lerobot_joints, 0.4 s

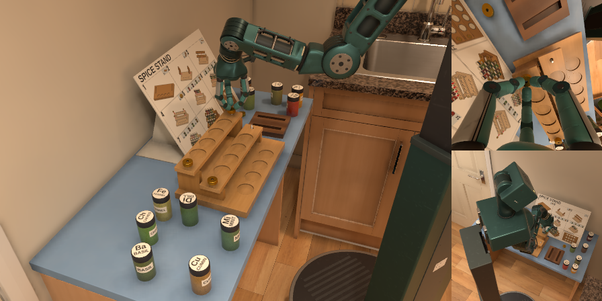R joints -52 21 88 -37 -91 -118, 399 307 135, -1 0 -100, -96 28 0, 11, tips 0 -13 152, 13 8 153, -11 6 152. Torso joints 829. Base. Camera -497 797 680, 73 -38 -57, -48 -88 -3
{"j1.pos": -52.3, "j2.pos": 20.8, "j3.pos": 87.7, "j4.pos": -36.6, "j5.pos": -91.4, "j6.pos": -118.3, "grip.pos": 7, "thumb_x.pos": 0.0, "thumb_y.pos": -13.2, "thumb_z.pos": 152.3, "index_x.pos": 13.0, "index_y.pos": 7.5, "index_z.pos": 152.7, "middle_x.pos": -11.0, "middle_y.pos": 6.3, "middle_z.pos": 152.2, "t1.pos": 829.0, "forward.pos": 0.0, "left.pos": 0.0, "turn_left.pos": 0.0}

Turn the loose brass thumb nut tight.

{"j1.pos": -47.0, "j2.pos": 14.5, "j3.pos": 96.4, "j4.pos": -14.0, "j5.pos": -73.4, "j6.pos": -159.3, "grip.pos": 7, "thumb_x.pos": 0.0, "thumb_y.pos": -13.0, "thumb_z.pos": 152.2, "index_x.pos": 13.4, "index_y.pos": 7.2, "index_z.pos": 152.7, "middle_x.pos": -11.5, "middle_y.pos": 6.1, "middle_z.pos": 152.3, "t1.pos": 829.2, "forward.pos": 0.2, "left.pos": 0.0, "turn_left.pos": 0.0}
